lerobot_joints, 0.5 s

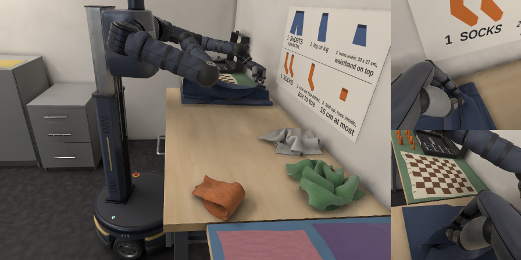R joints 71 7 -82 127 45 -70 64, 280 178 298, -14 26 -96, 52 84 15, 0, tips 16 36 124, 17 50 125, 7 45 63, -10 43 56, -22 42 51. L joints 64 52 -71 95 60 -43 67, 642 185 243, 9 -55 -83, -99 -16 0, 0, tips 16 -41 124, 17 -56 125, 6 -45 62, -10 -43 56, -22 -42 51. Torso joints 700. Base. Camera 436 -1190 624, -8 89 -45, 99 11 4
{"right_j1.pos": 70.9, "right_j2.pos": 6.9, "right_j3.pos": -82.3, "right_j4.pos": 126.7, "right_j5.pos": 45.1, "right_j6.pos": -69.6, "right_j7.pos": 63.9, "right_grip.pos": 0, "right_thumb_x.pos": 16.2, "right_thumb_y.pos": 36.4, "right_thumb_z.pos": 124.2, "right_index_x.pos": 16.8, "right_index_y.pos": 49.9, "right_index_z.pos": 125.2, "right_middle_x.pos": 6.7, "right_middle_y.pos": 44.8, "right_middle_z.pos": 62.6, "right_ring_x.pos": -10.4, "right_ring_y.pos": 42.8, "right_ring_z.pos": 55.8, "right_little_x.pos": -21.9, "right_little_y.pos": 42.2, "right_little_z.pos": 50.7, "left_j1.pos": 64.2, "left_j2.pos": 51.9, "left_j3.pos": -70.7, "left_j4.pos": 94.6, "left_j5.pos": 60.5, "left_j6.pos": -42.7, "left_j7.pos": 67.1, "left_grip.pos": 0, "left_thumb_x.pos": 15.6, "left_thumb_y.pos": -41.3, "left_thumb_z.pos": 124.2, "left_index_x.pos": 16.5, "left_index_y.pos": -55.6, "left_index_z.pos": 124.7, "left_middle_x.pos": 6.3, "left_middle_y.pos": -45.1, "left_middle_z.pos": 62.4, "left_ring_x.pos": -9.9, "left_ring_y.pos": -42.7, "left_ring_z.pos": 55.9, "left_little_x.pos": -21.8, "left_little_y.pos": -41.8, "left_little_z.pos": 50.9, "t1.pos": 699.5, "forward.pos": 0.0, "left.pos": 0.0, "turn_left.pos": 0.0}

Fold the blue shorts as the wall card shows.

{"right_j1.pos": 66.9, "right_j2.pos": -4.4, "right_j3.pos": -90.4, "right_j4.pos": 118.9, "right_j5.pos": 32.7, "right_j6.pos": -79.9, "right_j7.pos": 76.1, "right_grip.pos": 0, "right_thumb_x.pos": 18.6, "right_thumb_y.pos": 64.7, "right_thumb_z.pos": 110.8, "right_index_x.pos": 22.9, "right_index_y.pos": 20.7, "right_index_z.pos": 109.1, "right_middle_x.pos": 6.7, "right_middle_y.pos": 44.6, "right_middle_z.pos": 63.2, "right_ring_x.pos": -10.2, "right_ring_y.pos": 42.5, "right_ring_z.pos": 55.9, "right_little_x.pos": -21.2, "right_little_y.pos": 41.3, "right_little_z.pos": 51.3, "left_j1.pos": 58.8, "left_j2.pos": 55.5, "left_j3.pos": -70.1, "left_j4.pos": 91.9, "left_j5.pos": 68.4, "left_j6.pos": -32.2, "left_j7.pos": 59.9, "left_grip.pos": 0, "left_thumb_x.pos": 18.4, "left_thumb_y.pos": -70.3, "left_thumb_z.pos": 110.3, "left_index_x.pos": 20.7, "left_index_y.pos": -30.5, "left_index_z.pos": 112.4, "left_middle_x.pos": 6.3, "left_middle_y.pos": -45.0, "left_middle_z.pos": 62.7, "left_ring_x.pos": -10.3, "left_ring_y.pos": -42.3, "left_ring_z.pos": 56.0, "left_little_x.pos": -21.3, "left_little_y.pos": -41.5, "left_little_z.pos": 51.0, "t1.pos": 698.5, "forward.pos": 0.0, "left.pos": 0.0, "turn_left.pos": 0.0}
